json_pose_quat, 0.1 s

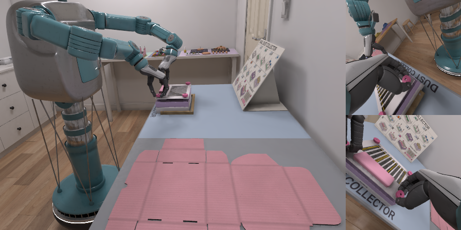R 486 -102 91, 0 0 -100, 100 2 0, 17, tips 14 30 124, 24 63 125, 6 61 124. L 489 98 91, -1 0 -100, 34 94 0, 17, tips 15 -31 124, 24 -62 125, 6 -62 124. Base. Camera 683 -1117 418, -12 91 -39, 99 11 -6
{"right": {"position": [0.486, -0.102, 0.091], "rotation": [0.002, -0.701, -0.713, 0.001], "gripper": 0.017, "thumb": [0.014, 0.030, 0.124], "index": [0.024, 0.063, 0.125], "middle": [0.006, 0.061, 0.124]}, "left": {"position": [0.489, 0.098, 0.091], "rotation": [0.003, -0.170, -0.985, 0.000], "gripper": 0.017, "thumb": [0.015, -0.031, 0.124], "index": [0.024, -0.062, 0.125], "middle": [0.006, -0.062, 0.124]}, "base": [0.000, 0.000, 0.000]}

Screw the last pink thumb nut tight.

{"right": {"position": [0.486, -0.101, 0.091], "rotation": [-0.002, -0.844, -0.537, 0.000], "gripper": 0.002, "thumb": [0.018, 0.042, 0.121], "index": [0.023, 0.057, 0.123], "middle": [0.006, 0.058, 0.123]}, "left": {"rotation": [-0.001, -0.387, -0.922, -0.003], "gripper": 0.002, "thumb": [0.016, -0.044, 0.120], "index": [0.022, -0.053, 0.122], "middle": [0.006, -0.057, 0.122]}}
